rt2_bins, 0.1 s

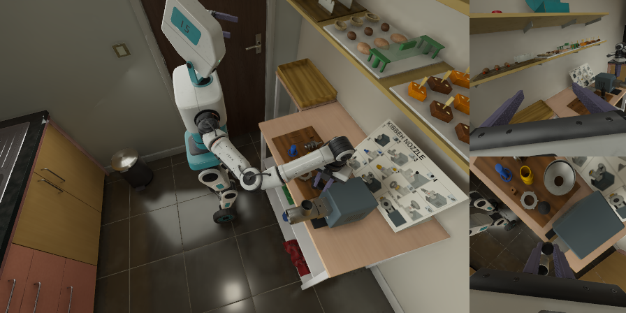R 435 -553 234, -2 2 -100, 64 -77 -2, 28. L 279 268 523, 87 -47 -17, -48 -87 -6, 128. Base. Camera 81 -898 1075, 5 57 -82, 97 -22 -10

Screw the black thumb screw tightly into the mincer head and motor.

0 127 118 121 127 128 124 255 128 128 128 128 128 128 0 128 128 128
